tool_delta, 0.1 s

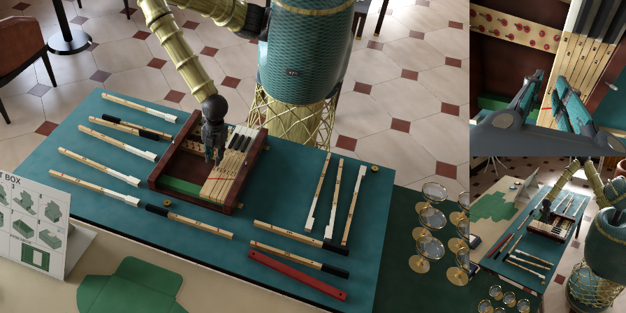R -51 1156 1075, -2 100 -4, 92 0 -39, 26. Base. Camera 2050, 2 73 68, 100 -2 0

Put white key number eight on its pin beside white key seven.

R500455483500501518500
